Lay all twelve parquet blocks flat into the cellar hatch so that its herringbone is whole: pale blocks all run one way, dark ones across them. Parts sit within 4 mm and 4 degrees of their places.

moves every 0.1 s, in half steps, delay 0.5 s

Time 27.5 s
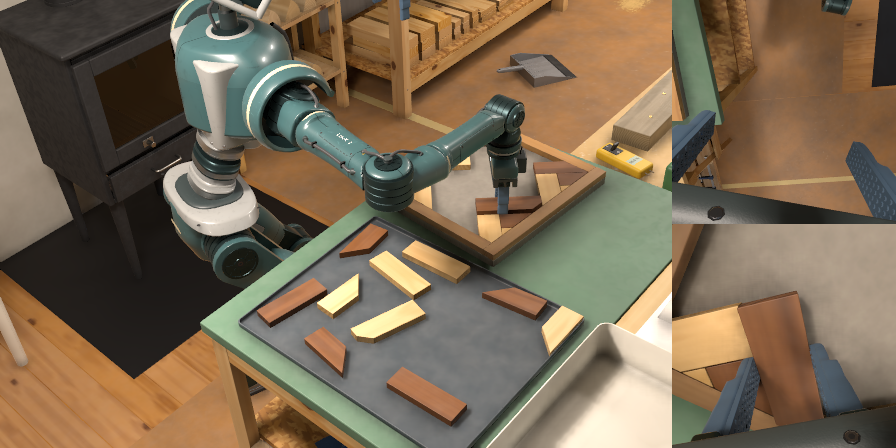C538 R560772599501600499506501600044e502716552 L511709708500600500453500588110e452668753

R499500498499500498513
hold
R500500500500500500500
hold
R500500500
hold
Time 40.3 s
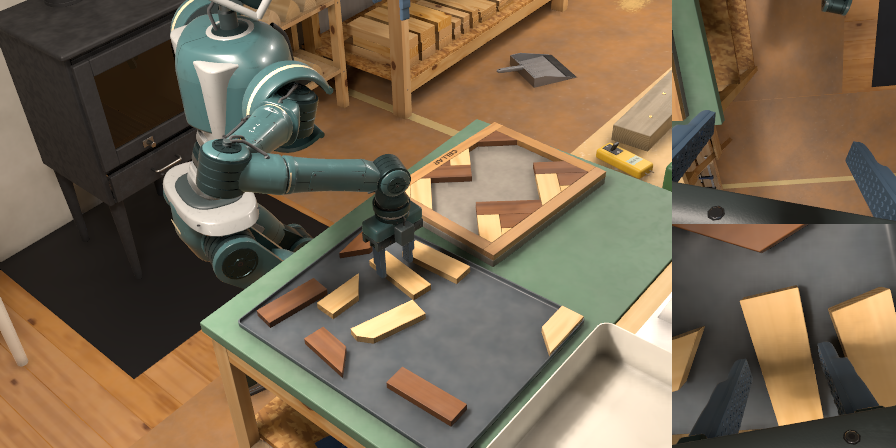C538 R502775561500600499580501560057e434697544 L511709708500600500453500588110e452668752

hold
R500500500500500500494
hold
hold
R500488500
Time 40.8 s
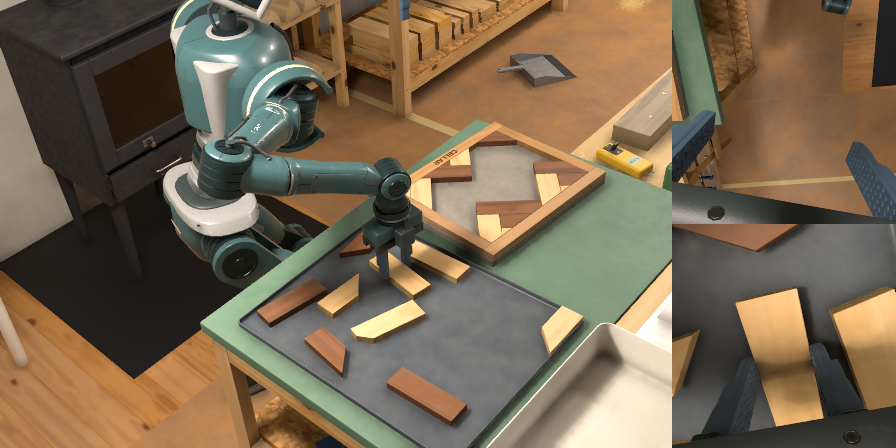C538 R502777561500600499581501559044e434698543 L511709708500600500453500588110e452668752

R501476502e491500502
R504458505e493496504
R512448511500502500500e503494500
R530444527500508500500e533494493
R555452548500516500500e569498483
R581468568500522500500e610502477
R598484582500526500500e644514480
R606494592500528500500e657528490
R608498595500530500500e660540506
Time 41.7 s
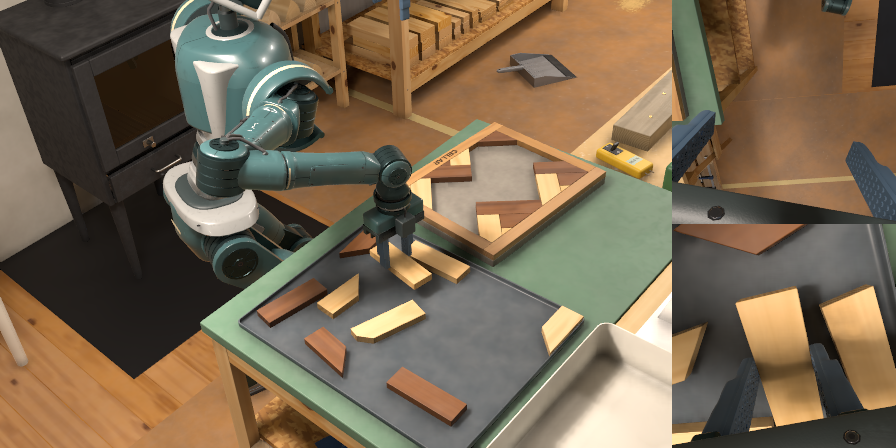C538 R504768563500600498581501558044e435696543 L511709708500600500453500588110e452668752

R608500595500530500500e660556525
R610500596500530497500
R611500598500530497500
R610504596499530498500
R610512596499530498500
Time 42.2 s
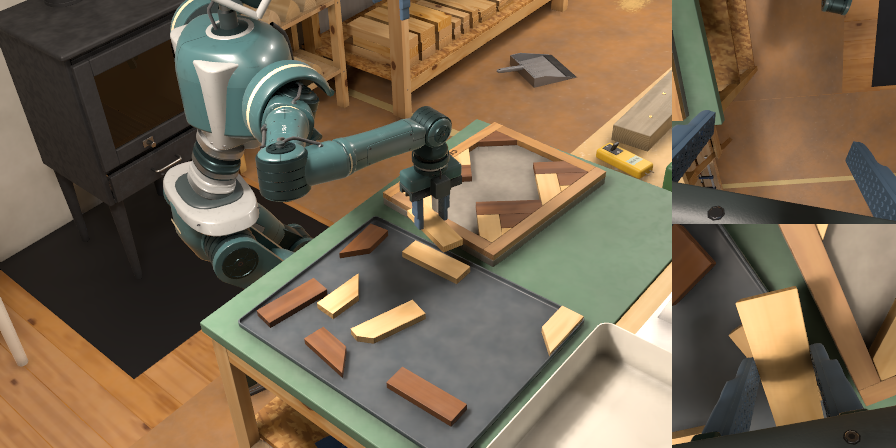C538 R527762582499600498592502539044e471701540 L511709708500600500453500588110e452668752

R607518593500528497500
R593522579500526497500
R576524564500520497500
R550520542500512497500
R526514520500506497500
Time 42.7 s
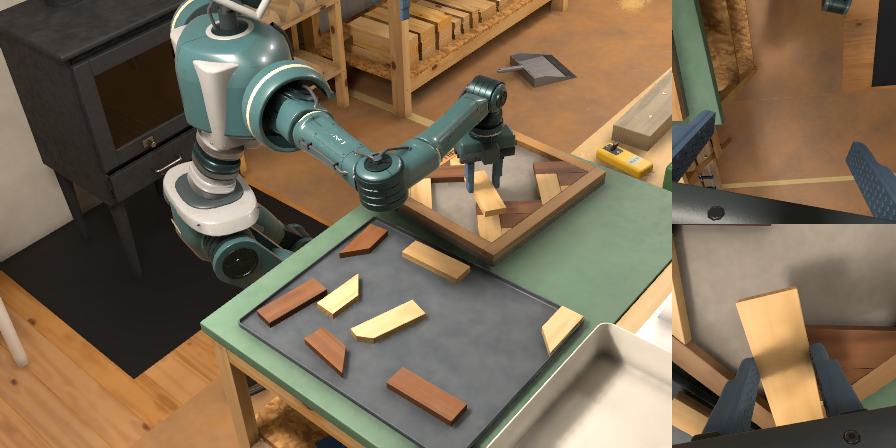C538 R556763607498600499599502512044e509720557 L511709708500600500453500588110e452668753

R511506504
R503502500
hold
R500500500
hold
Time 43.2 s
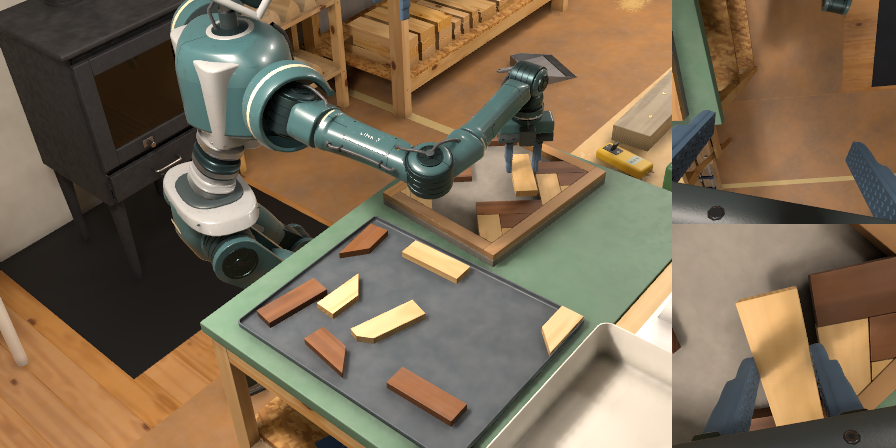C538 R575769624499600499600501494044e522727575 L511709708500600500453500588110e452668753

R500502500
R500506500
R500508500
R500508500
R500508500
R500508500
R500508497
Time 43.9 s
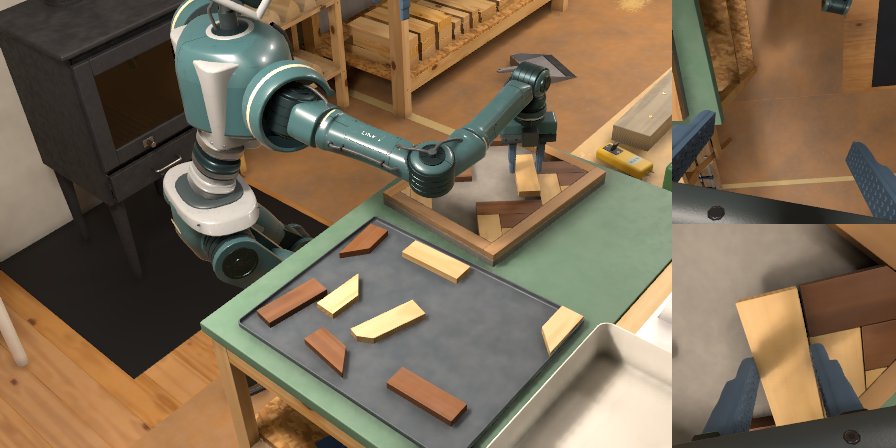C538 R576769624500600499600500494044e522727575 L511709708500600500453500588110e452668753

R502508496
R505508496500502500500
R503506497
hold
hold
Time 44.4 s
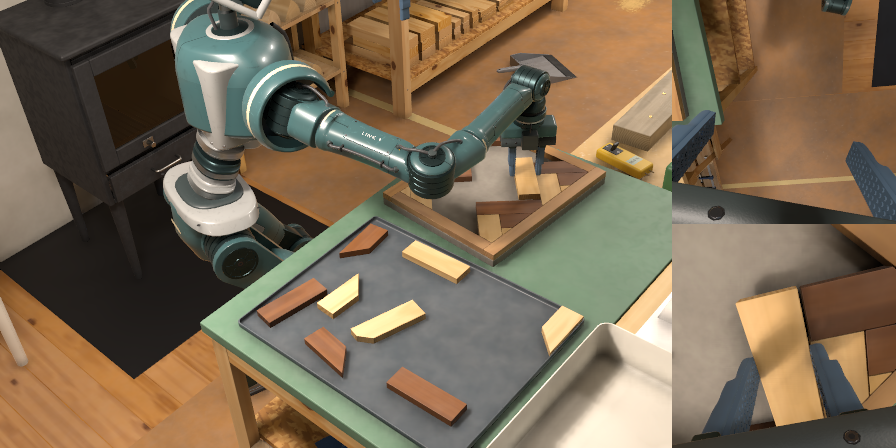C538 R576772624500600499600500494044e522728574 L511709708500600500453500588110e452668753

hold
R500500500500500500513
hold
hold
hold
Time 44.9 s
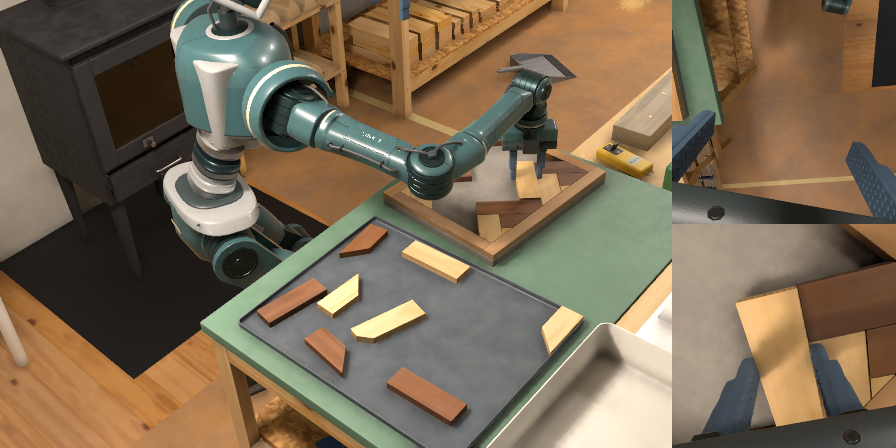C538 R576773624500600499600500493044e522728574 L511709708500600500453500588110e452668753

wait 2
R500494500500500500504
R502486496
R500476482500504500500
R497472458500508500500
R496472423500514500500
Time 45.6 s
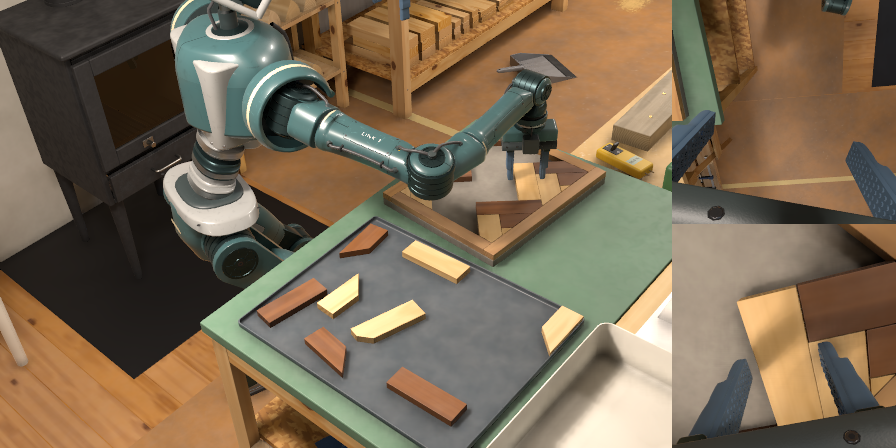C538 R576773624500600499600500493057e522728574 L511709708500600500453500588110e452668753

R495474390500520500500
R495484370500524500500
R494492357500526500500
R493498353500526503500
R494500350498528501500
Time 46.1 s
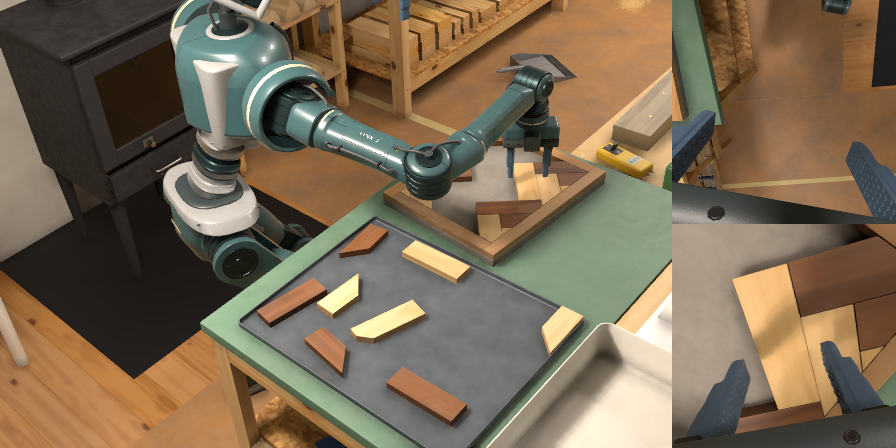C538 R576768618500600499599500489061e521727572 L511709708500600500453500588110e452668753

R494500350500528500500
R495502354500526500500
R493502353500526500500
R495504354499526498500
R495508354499528498500
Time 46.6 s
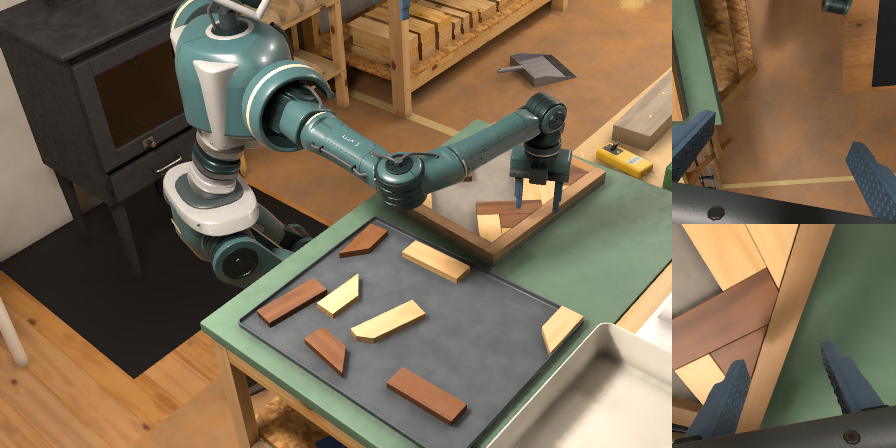C538 R575765582499600499595501467061e508720556 L511709708500600500453500588110e452668753

R496514359497526500500
R497518376498522501500
R500518402498518501500
R499516439499512498500
R500512472497506500500
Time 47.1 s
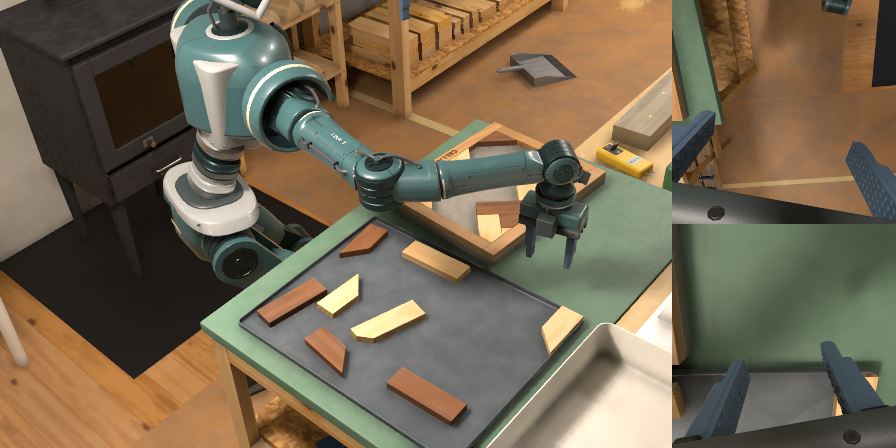C538 R573765544499600499584500445061e499714550 L511709708500600500453500588110e452668753

R501506489
R503502497
R503500500500500500500
hold
hold
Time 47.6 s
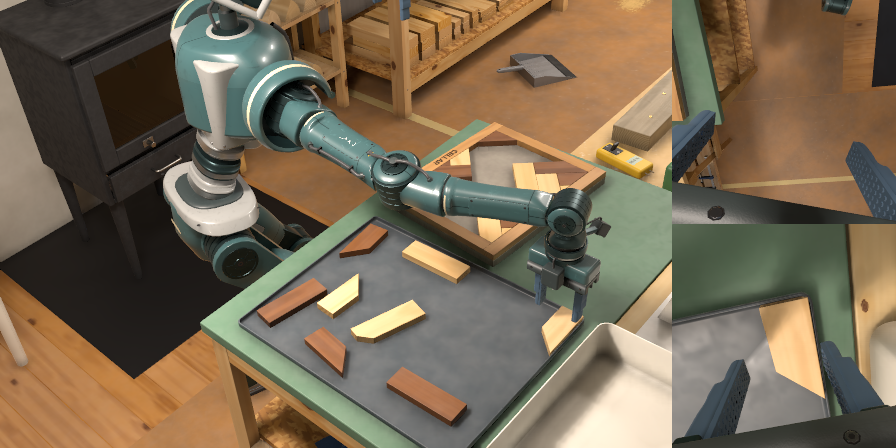C538 R571769517499600499573500432061e507718556 L511709708500600500453500588110e452668753

R500510500
R500518500
R500526500
R500530503
R501526502
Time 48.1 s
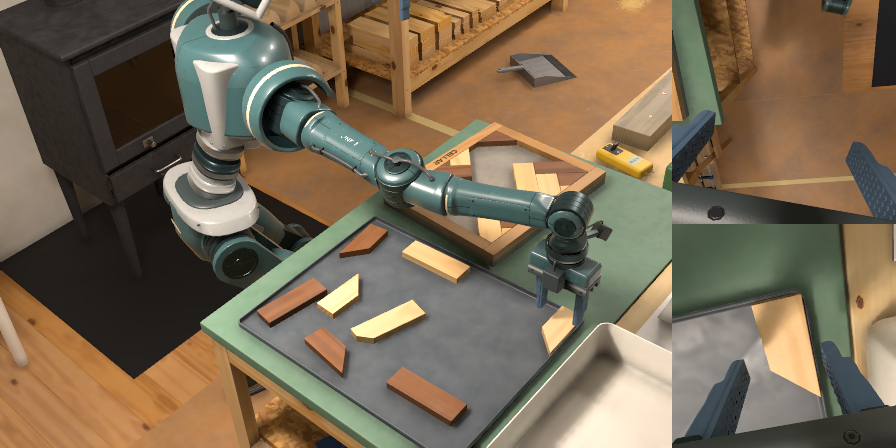C538 R572770517499600499573500432061e508718557 L511709708500600500453500588110e452668753

R500518500
R500510500
R500504500500500500479
hold
hold
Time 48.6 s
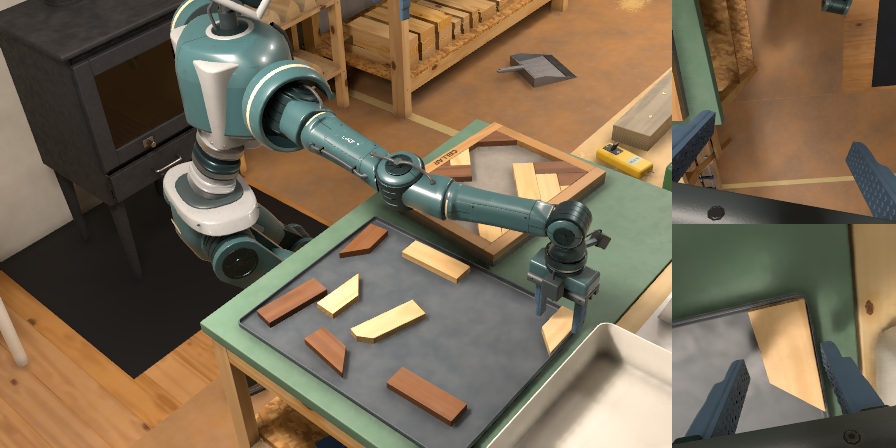C538 R572775517499600498573500432061e508720557 L511709708500600500453500588110e452668753

hold
hold
hold
R500500500500500500494
hold
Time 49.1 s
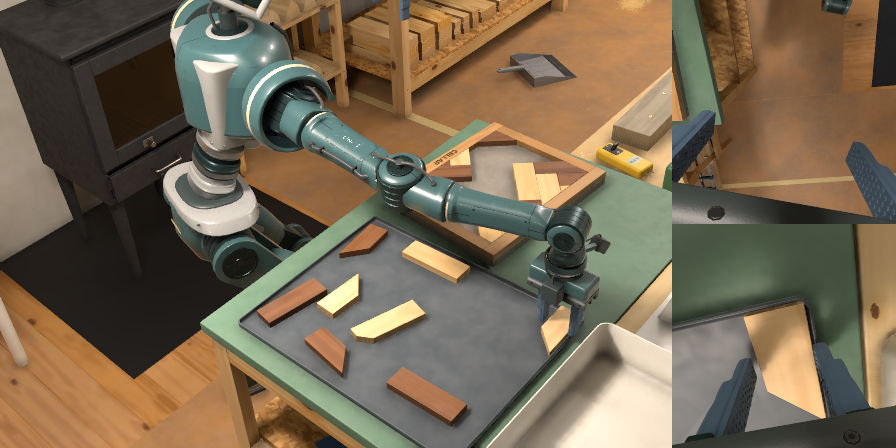C538 R572777517499600499573500432044e508721557 L511709708500600500453500588110e452668753

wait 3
R500488500
R500474500
R497456505
R493446514500498500500
R485448533500490500500
R477454555500484500500
R468466578500480500500e428458453
R459480598503476500500e430462462
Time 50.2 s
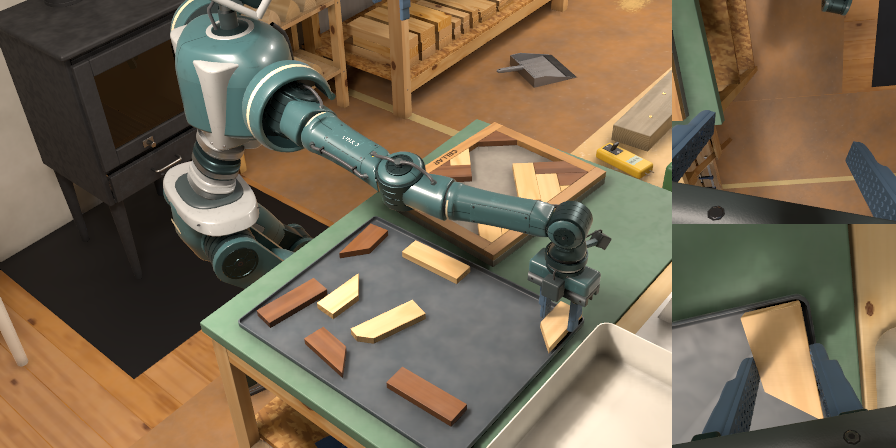C538 R572772518499600499573500432044e507719556 L511709708500600500453500588110e452668753

R453492616503472500500
R447498628503468500500
R444502636501466502500
R443502642501466502500
R444506644501466502500
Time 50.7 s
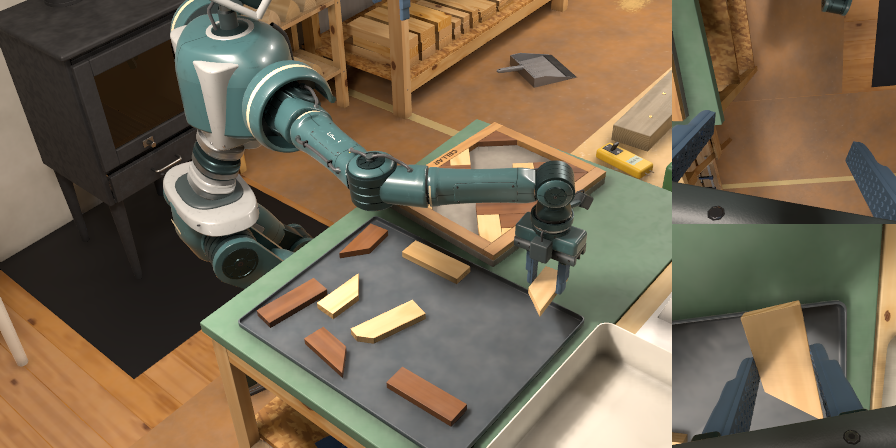C538 R566762534500600498582499443044e492710546 L511709708499600500453500588110e452668752

R446512640503464500500
R448520633503466500500
R454524618501470502500
R465524593501476502500
R478518559503486500500
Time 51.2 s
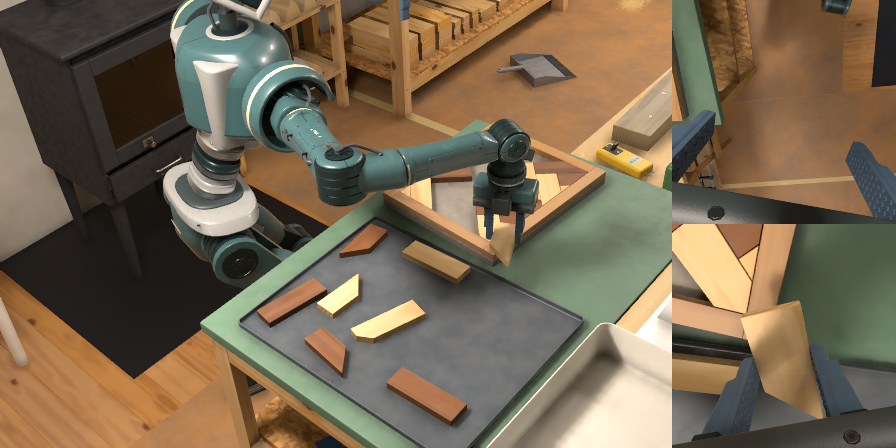C538 R552762568500600498595499469044e482704542 L511709708500600500453500588110e452668752

R490512529503494500500
hold
R500502503500498500500
hold
hold
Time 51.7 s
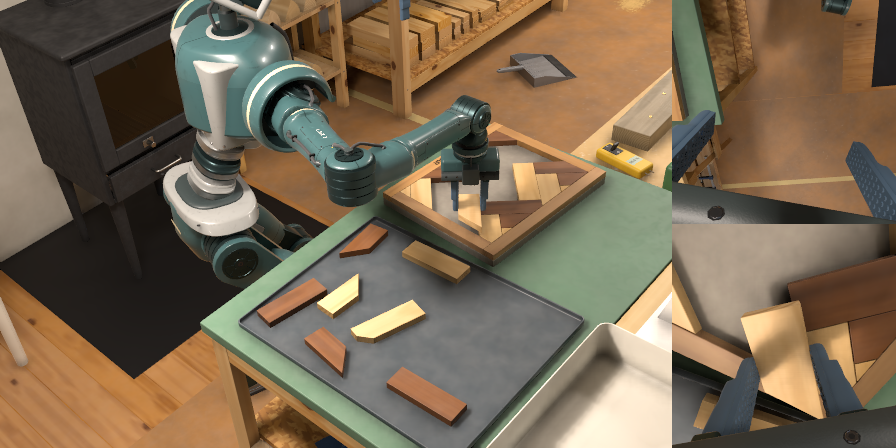C538 R541767595500600499600500492044e487707544 L511709708500600500453500588110e452668752

R500502500
R500506500
R500508500
R498508501
R498510501498500501500
R499510498
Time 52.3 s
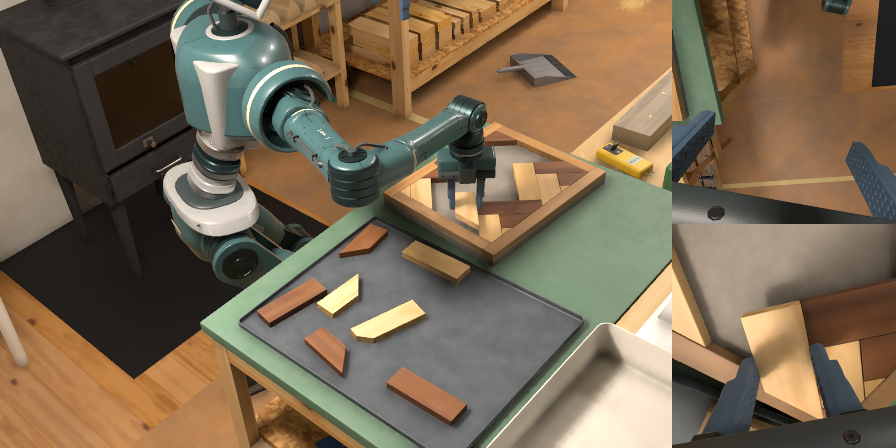C538 R541768596500600499600500494044e487707544 L511709708500600500453500588110e452668752

R500510497
R502508496
R502508496
R503508495
hold
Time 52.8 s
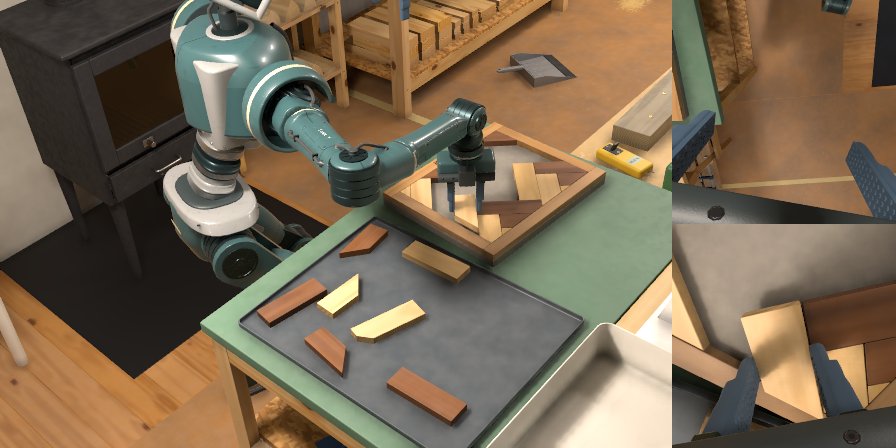C538 R541770596499600499600501494044e488707544 L511709708500600500453500588110e452668752

hold
R502500499
hold
hold
R502500499499500498513
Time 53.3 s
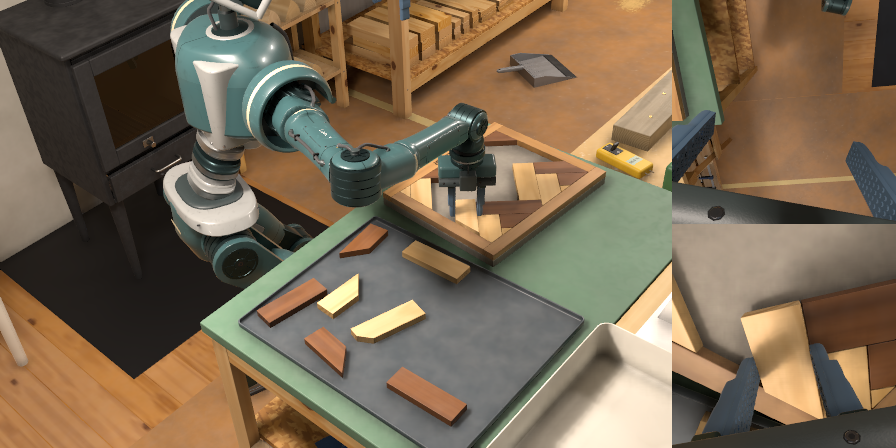C538 R541772595499600498600501494044e488707544 L511709708500600500453500588110e452668752

hold
hold
hold
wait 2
R500496500
R497488497
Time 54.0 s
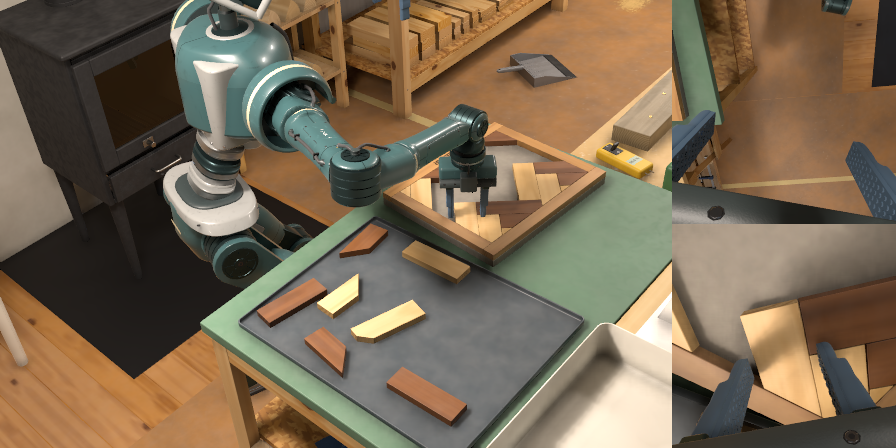C538 R541773595500600498600500494057e488707544 L511709708500600500453500588110e452668752

R491478486502506499500e482498494
R482472471502512499500e460486486
R466472445500524500500e432468480
R450478420501534502500e408454482
R441486403501542502500e389452485
R437492394500544500500e387458494
R434498391500546500500e389464503
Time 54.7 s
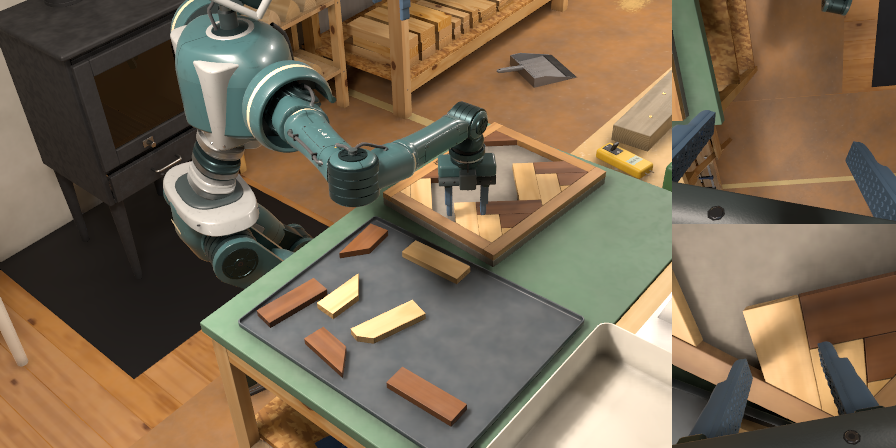C538 R540770593500600498600500491057e484706543 L511709708500600500453500588110e452668752

R434500394500546500500e397474510
R434502391500548500500
R435504393500548500500
R434510391500546500500
R439512397501544502500e443500516
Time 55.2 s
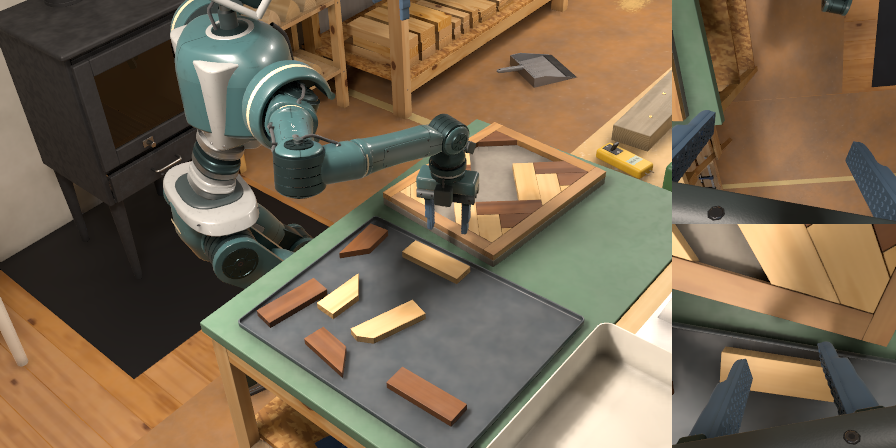C538 R528765573500600499593500462057e462697540 L511709708500600500453500588110e452668752

R445514408498538501500e458506511
R455516426498532501500
R471514452498520501500
R484510474500512500500
R495504491
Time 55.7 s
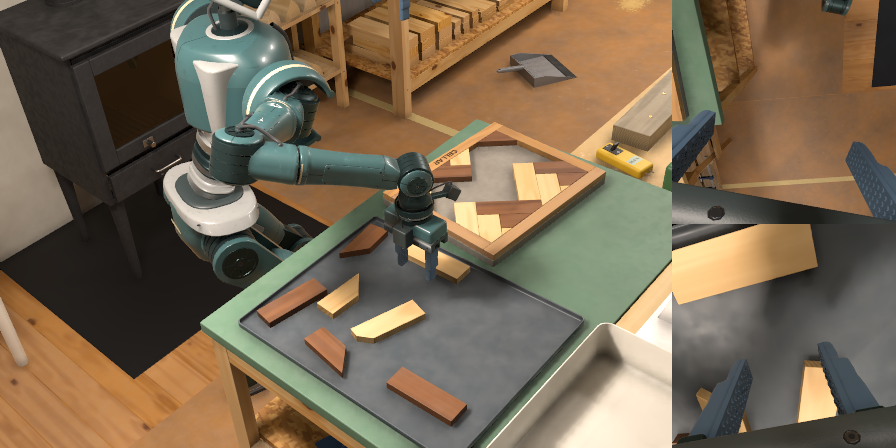C538 R509766542500600499566500425057e435691545 L511709708500600500453500588110e452668753

hold
hold
hold
hold
R503508500
